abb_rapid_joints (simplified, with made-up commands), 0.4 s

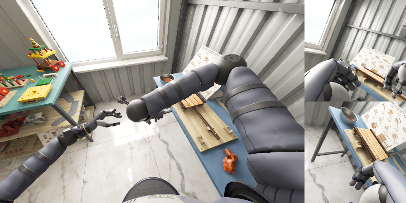R joints 99 13 -107 119 70 -104 147, 426 -41 130, 2 0 -100, 75 -66 1, 28, tips 14 25 125, 24 68 125, 7 68 125, -10 40 66, -22 39 59. L joints 2 54 -23 113 141 -29 -32, 439 132 135, -7 -95 -32, -90 19 -38, 20, tips 15 -29 124, 21 -64 126, 4 -64 125, -12 -65 122, -28 -67 110. Torso joints 668. Base. Camera 127 -7 580, 69 -8 -72, -11 -99 0
T_ROB_R: MoveAbsJ [99.0,12.5,-106.7,118.8,69.7,-103.9,146.8], v10, fine, tool0;
T_ROB_R: g_MoveTo 28.4;
T_ROB_R: Set_thumb [14.5,24.6,124.7];
T_ROB_R: Set_index [23.9,67.9,125.3];
T_ROB_R: Set_middle [6.6,68.2,125.0];
T_ROB_R: Set_ring [-10.2,40.2,65.8];
T_ROB_R: Set_little [-21.6,38.7,59.1];
T_ROB_L: MoveAbsJ [2.0,54.4,-23.3,112.7,141.2,-28.8,-32.3], v10, fine, tool0;
T_ROB_L: g_MoveTo 19.8;
T_ROB_L: Set_thumb [14.8,-29.5,124.3];
T_ROB_L: Set_index [21.1,-64.2,125.5];
T_ROB_L: Set_middle [3.8,-64.3,125.4];
T_ROB_L: Set_ring [-12.2,-64.8,121.7];
T_ROB_L: Set_little [-28.0,-67.1,109.5];
Set_torso [667.6];
Set_base [0.0,0.0,0.0];

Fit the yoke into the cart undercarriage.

T_ROB_R: MoveAbsJ [99.0,12.8,-106.8,118.9,69.6,-103.8,146.6], v150, fine, tool0;
T_ROB_R: Set_thumb [14.7,24.6,123.9];
T_ROB_R: Set_middle [6.6,68.1,125.0];
T_ROB_R: Set_little [-21.3,38.7,59.0];
T_ROB_L: MoveAbsJ [2.4,54.3,-23.8,112.5,141.0,-28.7,-32.1], v200, fine, tool0;
T_ROB_L: g_MoveTo 20.1;
T_ROB_L: Set_thumb [14.6,-28.8,124.8];
T_ROB_L: Set_index [21.1,-64.0,125.8];
T_ROB_L: Set_middle [3.8,-64.3,125.7];
T_ROB_L: Set_little [-27.9,-67.0,109.5];
Set_base [22.8,-1.3,-6.9];
